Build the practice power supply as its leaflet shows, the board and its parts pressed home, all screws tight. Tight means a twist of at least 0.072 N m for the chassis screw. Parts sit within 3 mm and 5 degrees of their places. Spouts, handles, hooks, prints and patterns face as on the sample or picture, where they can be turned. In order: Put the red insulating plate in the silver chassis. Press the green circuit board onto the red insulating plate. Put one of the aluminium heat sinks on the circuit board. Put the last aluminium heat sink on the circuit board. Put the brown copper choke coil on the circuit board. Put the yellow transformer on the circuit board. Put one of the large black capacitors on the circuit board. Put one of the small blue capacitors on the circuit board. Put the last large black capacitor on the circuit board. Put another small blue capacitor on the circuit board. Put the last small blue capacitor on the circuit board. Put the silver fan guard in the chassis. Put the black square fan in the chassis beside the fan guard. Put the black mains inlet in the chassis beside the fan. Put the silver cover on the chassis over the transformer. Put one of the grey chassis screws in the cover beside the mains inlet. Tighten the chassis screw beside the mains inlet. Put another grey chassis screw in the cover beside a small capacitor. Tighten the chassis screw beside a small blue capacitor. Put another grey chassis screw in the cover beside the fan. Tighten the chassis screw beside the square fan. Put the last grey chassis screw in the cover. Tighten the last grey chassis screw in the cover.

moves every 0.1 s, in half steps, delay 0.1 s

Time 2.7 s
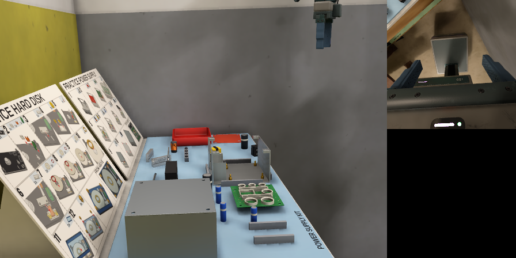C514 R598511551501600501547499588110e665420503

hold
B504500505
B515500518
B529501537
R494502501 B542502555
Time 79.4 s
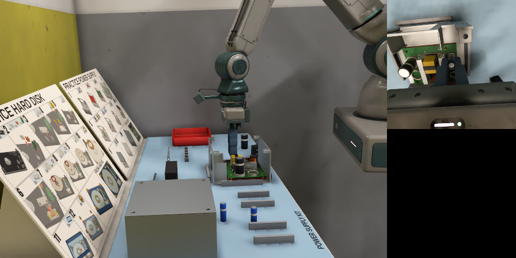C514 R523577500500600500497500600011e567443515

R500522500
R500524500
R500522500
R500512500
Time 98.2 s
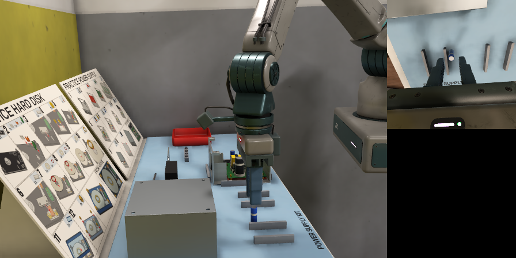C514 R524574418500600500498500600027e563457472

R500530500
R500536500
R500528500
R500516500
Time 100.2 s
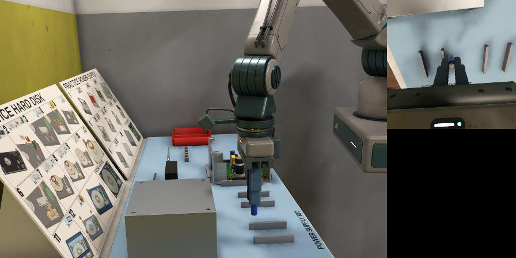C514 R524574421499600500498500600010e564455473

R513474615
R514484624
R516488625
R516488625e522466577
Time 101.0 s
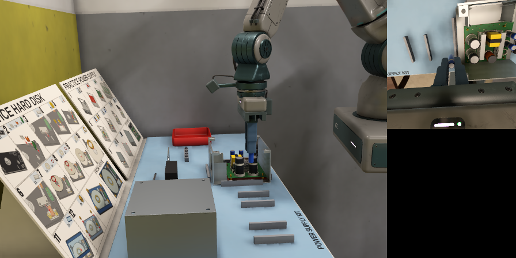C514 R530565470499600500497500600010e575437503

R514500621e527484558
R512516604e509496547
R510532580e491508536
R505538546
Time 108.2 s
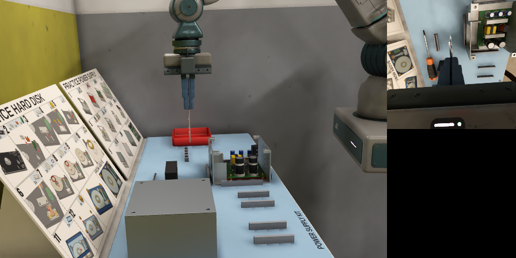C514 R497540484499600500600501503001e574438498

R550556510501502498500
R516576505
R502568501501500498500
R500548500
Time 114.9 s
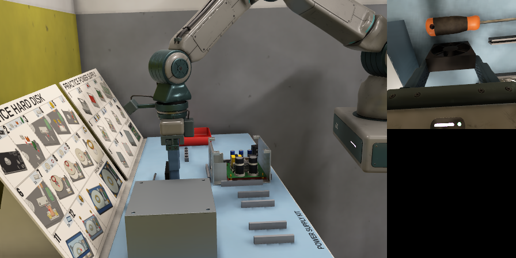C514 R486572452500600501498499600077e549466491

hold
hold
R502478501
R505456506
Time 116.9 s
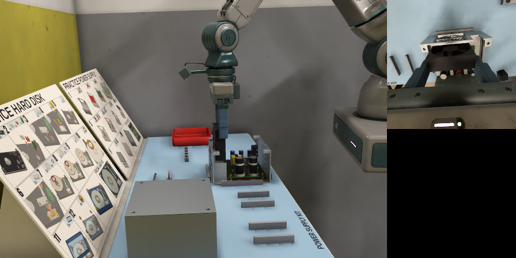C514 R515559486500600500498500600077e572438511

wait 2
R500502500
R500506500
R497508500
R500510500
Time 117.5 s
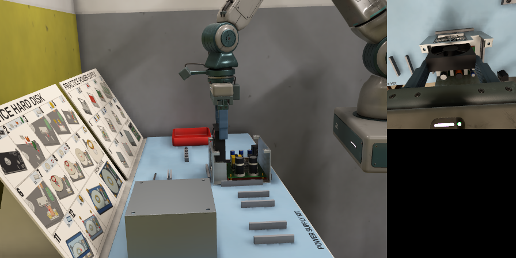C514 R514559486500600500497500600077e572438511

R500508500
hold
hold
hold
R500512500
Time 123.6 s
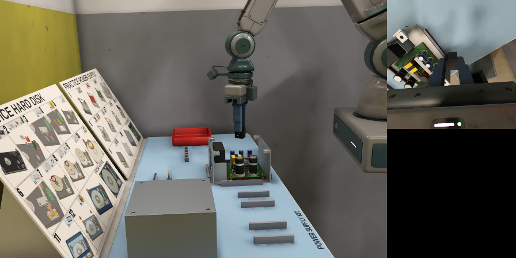C514 R528563515499600501553500585021e581433519

R441464453500574500500
R444466455500574500500
R450474460500572500500
R458484466500570500500
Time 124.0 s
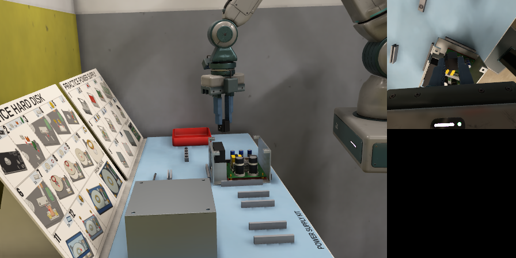C514 R516556505500600501589500546021e579434510

R466500472499562502500
R473512479499552502500
R484524488500532500500
R492526497500514500500
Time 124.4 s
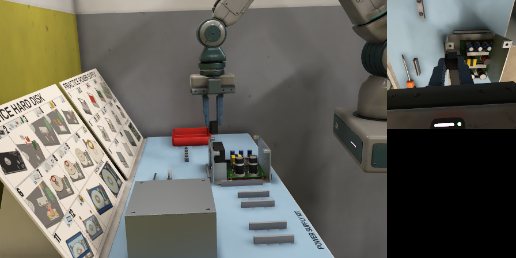C514 R510557500500600501600500506021e575437504

R500518500
hold
R500500500500500500500
hold
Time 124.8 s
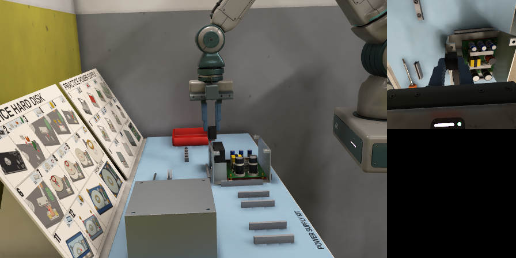C514 R509560500500600501600500503021e572439503

hold
R502502501
R503506500
R503510500
R500510500
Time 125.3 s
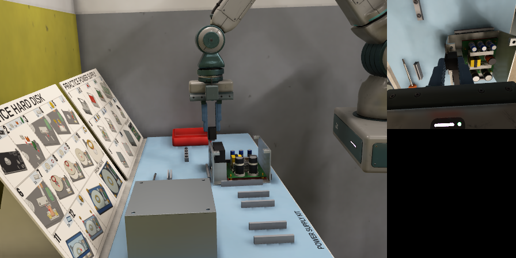C514 R509560500500600501600500503021e572439503

R500500500
hold
hold
hold
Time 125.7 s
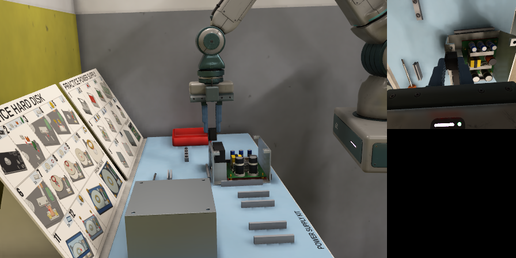C514 R509561500500600501600500503021e571439503

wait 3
R499500502
R499502502
R500502500
hold
hold
R499500502
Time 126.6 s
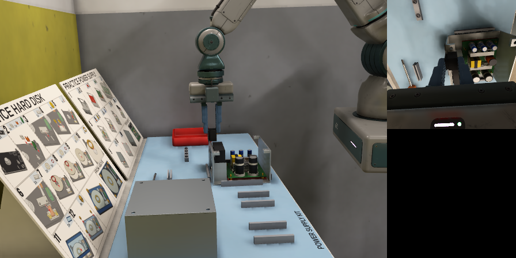C514 R509561500500600501600500503021e571439503

R500500500
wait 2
R502500501
hold
R500500500
hold
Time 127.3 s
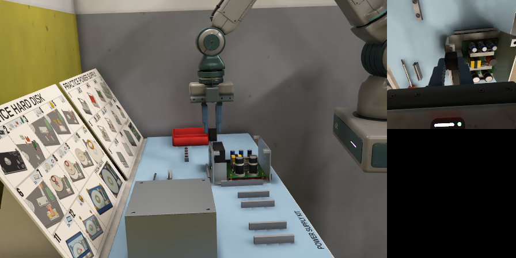C514 R509561500500600501600500503021e571439503

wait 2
R500514500
R500528500
R500536500
R499534502
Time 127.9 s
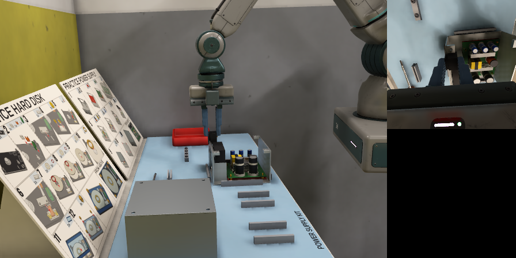C514 R509564500500600501600500503021e570441502

R500526500
R500518500
hold
hold
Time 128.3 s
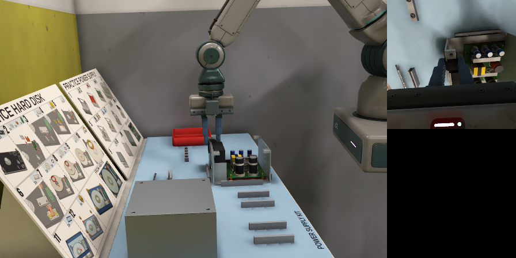C514 R509570500500600501600500503021e566443502

R500502500500500500510
R500502500500500500507
hold
hold
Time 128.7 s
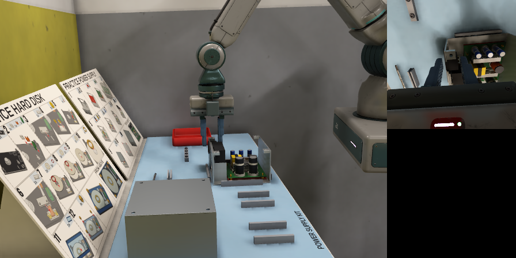C514 R509570500500600500600500503028e566444502

R500496500
R500482500498494499500
R501464496498482499500
R503452477494460498500
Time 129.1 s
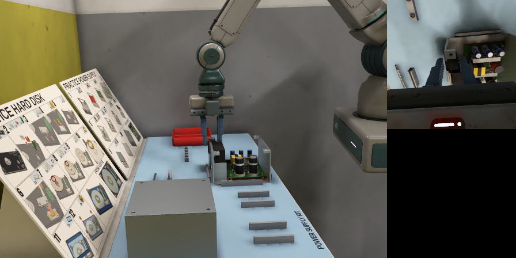C514 R509569500500600500600500504028e567443502

R504450458491438498500
R506462449488422496500
R507476448488416493500
R507486445489414492500
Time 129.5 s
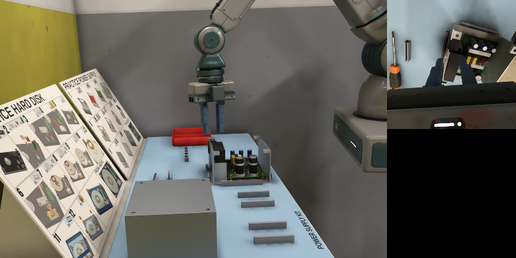C514 R510559493503600495590500543028e571439506

R507490440492412491497
R509490434493414490500
R512494428494414488500
R510496424495414486500
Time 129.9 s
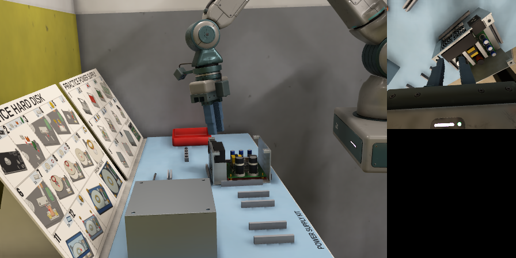C514 R512557480513599494548499588025e567442507

R510496424497414488500
R510496424500414487500e464538468
R508496426502414487500
R507496428504414488500
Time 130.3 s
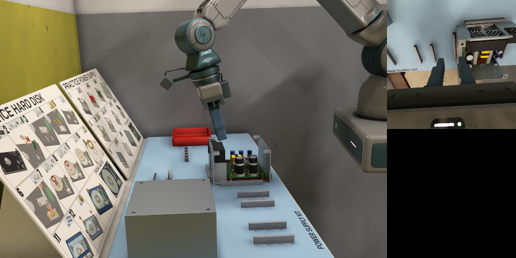C514 R513556465524597504487499599025e561449501

R507496428506414489497
R506494426507414490497
R503494427509414492500
R500496427510414493500
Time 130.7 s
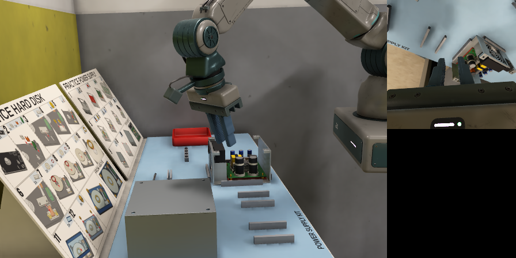C514 R514555449524594523432499573022e556457490

R501496426512414494500
R500496424512414497500
R498496426511414498500
R497494425513414500500
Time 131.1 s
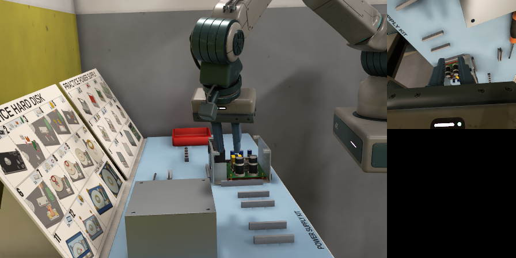C514 R514554434508591542402499519022e556464474

R495494424513414502500
R494496422512414504500
R494498425511414506497e521500468
R493500430508414509500e519492482
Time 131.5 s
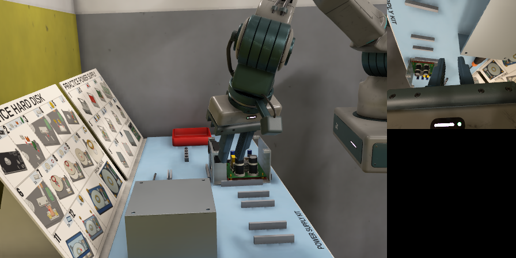C514 R513553417479586546409500458022e561466463

R495504431507414510500e519484492
R494506435506414512500e516480499
R497512438506414512500
R498526443503422512500
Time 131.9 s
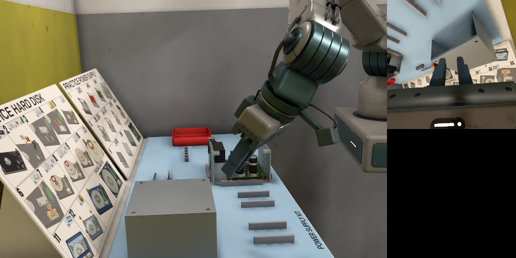C514 R511553403449581529451500413019e564464460

R499536449500432510500
R499538469501452506500
R498530489500472503500
R500518497499488502500
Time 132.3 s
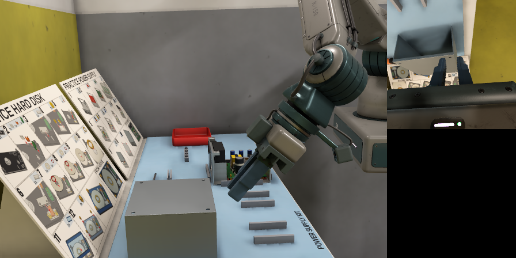C514 R511560392436577502497500400019e565463461

hold
hold
hold
hold
hold
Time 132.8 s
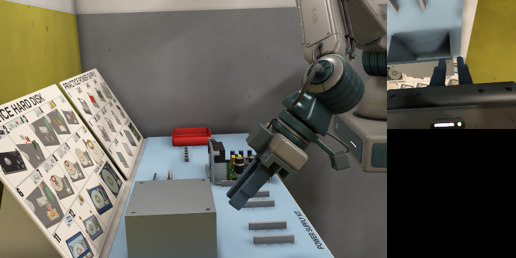C514 R511562392435576498502500400019e564463461

R499498502
hold
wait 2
R494518501
R489538502
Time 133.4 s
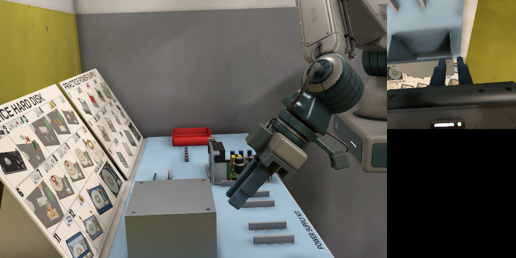C514 R511562392435576498502500400019e564463461

R476552502
R469550501e476542492
R467540500
R473530499
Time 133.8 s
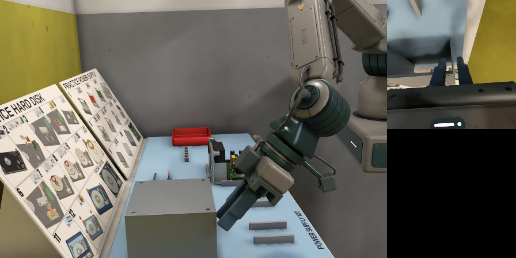C514 R506572392435576498502500400019e561470459

R486516499
hold
hold
R500498500
R500498500500500500481
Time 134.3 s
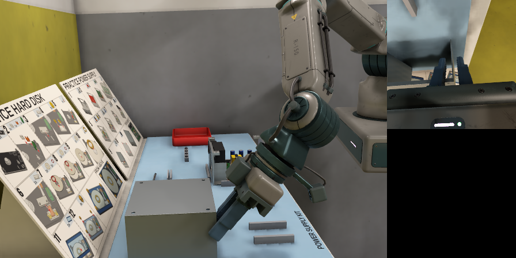C514 R503575392435576498502500400019e559474458

hold
R500500500
hold
hold
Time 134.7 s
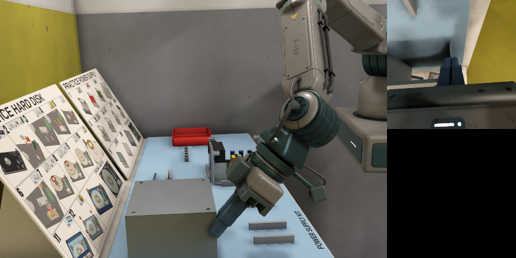C514 R503575392435576498502500400001e559474458

hold
R500478500
R499456502500502500500
R499438512499516502500
R500436523500532503500
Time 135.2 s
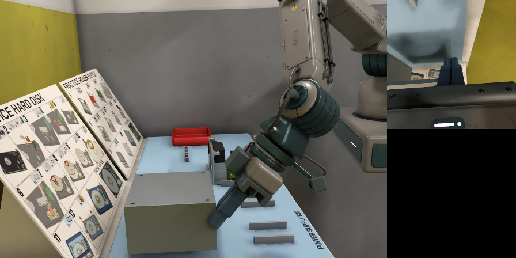C514 R503570393436577499501499400001e560471459

R500440540502544501500
R498446556502548501500
R497460560502548501500
R498472556503548502500e499500502
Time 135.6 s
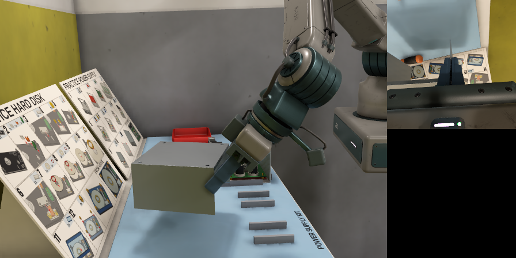C514 R502558402438577519470499405001e563466460

R501480556503548502500
R500484560503548502500
R499484564502548501500
R501486568503548500500
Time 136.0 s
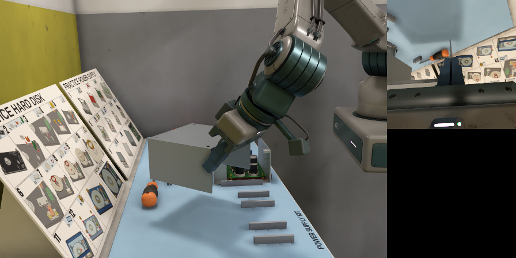C514 R503554414448576539439499421001e562466461

R499486574504548501500
R499488577504548501500
R502488577503548500500
R501490578503548500500
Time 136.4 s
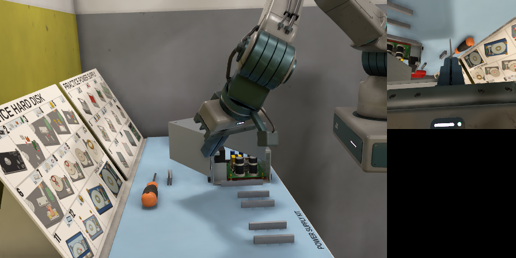C514 R503552429465576555415500447001e561465464

R501490578503548500500
R502490577503548500500e480502533
R502488577503546500500
R502490577503546500500
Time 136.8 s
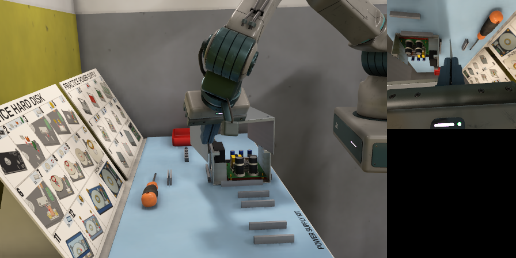C514 R503550445487576564402500480001e557465470

R502490574503548500500
R502490574502548497500
R502490574502548497500
R502490574501548498500
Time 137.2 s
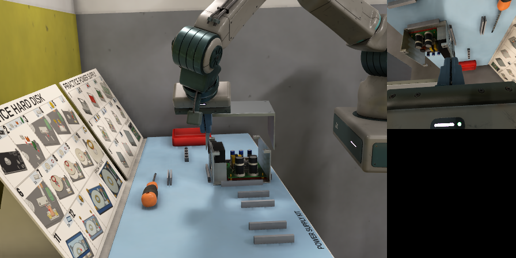C514 R504549461510576565401500514001e554464477

R501488571501548498500
R501488571502548497500
R501490571502546497500
R502490570501546498500
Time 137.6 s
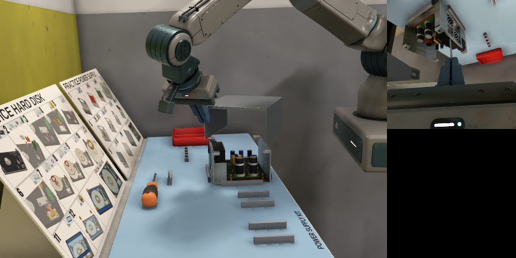C514 R504547476532575557412501548001e551464486

R501490568501548498500
R499490567502548497500
R499494564501548496500
R501494558500546497500e488510556
